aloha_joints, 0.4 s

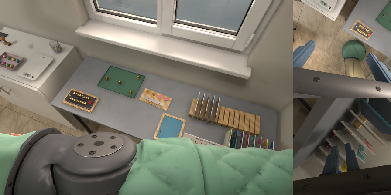R joints 45 84 -144 96 -66 -82 29, 218 -790 818, 89 -29 -35, 45 72 54, 15. L joints 114 69 -101 111 102 -98 43, 678 423 1416, 0 0 -100, 0 -100 0, 110. Torso joints 915. Base. Camera 46 -337 1783, 51 7 -85, 7 -100 -4
[1.988, 1.199, -1.755, 1.945, 1.785, -1.705, 0.747, 1.00, 0.790, 1.458, -2.514, 1.675, -1.151, -1.424, 0.501, 0.14, 0.915, 0.000, 0.000, 0.000]

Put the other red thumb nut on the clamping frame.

[1.990, 1.198, -1.754, 1.944, 1.786, -1.706, 0.747, 1.00, 0.654, 1.450, -2.373, 1.666, -1.158, -1.450, -0.093, 0.14, 0.914, 0.000, 0.000, 0.000]
